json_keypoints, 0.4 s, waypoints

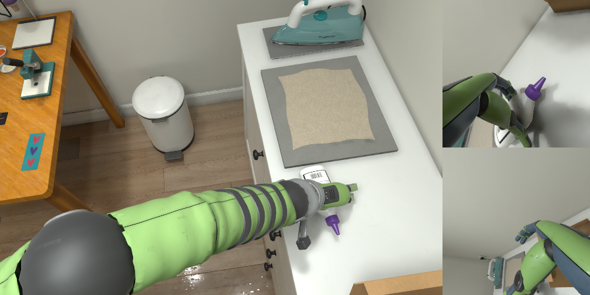R 554 -268 416, 67 72 -16, 65 -68 -34, 118, tips 15 -28 141, 23 110 144, 6 110 144. L 748 -70 33, 30 24 -92, -72 69 -5, 70, tips 14 5 146, 23 -79 144, 6 -81 144. Camera 402 -116 825, 35 35 -87, 61 -79 -8
{"right": {"points": [473.5, -354.4, 434.6, 509.2, -220.7, 438.9, 599.2, -314.5, 392.2], "thumb": [15.1, -27.7, 140.8], "index": [23.2, 110.2, 143.8], "middle": [6.2, 110.4, 143.8]}, "left": {"points": [712.8, -99.5, 143.9, 716.1, -39.2, 30.9, 780.6, -101.4, 35.3], "thumb": [14.4, 5.0, 145.8], "index": [22.7, -78.5, 143.8], "middle": [5.8, -80.9, 144.0]}}

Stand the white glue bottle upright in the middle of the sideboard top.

{"right": {"points": [473.4, -354.4, 434.5, 509.1, -220.7, 438.7, 599.1, -314.6, 392.2]}, "left": {"points": [756.9, -77.4, 200.5, 726.4, -67.1, 78.9, 788.2, -109.8, 83.1], "thumb": [15.5, -22.7, 149.2], "index": [20.8, -56.8, 138.7], "middle": [5.8, -66.2, 140.3]}}
